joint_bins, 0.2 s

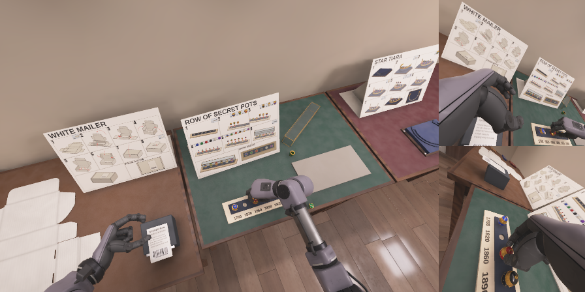R joints -7 11 103 44 -75 -60, 390 -231 43, 2 3 -100, 49 87 3, 13, tips 15 32 125, 22 61 126, 5 58 125, -12 43 56, -28 40 51. L joints -26 23 134 52 -51 51, 369 172 236, 9 -90 -43, -95 -20 22, 48, tips 15 -16 124, 23 -78 125, 5 -79 125, -11 -40 66, -27 -37 59. Torso joints 581. Base. Head -17 60. Camera 223 -20 877, 47 -15 -87, -30 -96 0

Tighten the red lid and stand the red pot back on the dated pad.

128 128 128 128 128 128 39 127 123 129 128 133 129 128 130 128 128 128 127 128 128 128 128 128 128 128 128 128 127 128 128 128 128 128 128 128 128 128 128 128 128 128 128 128 128 128 128 128 128 128
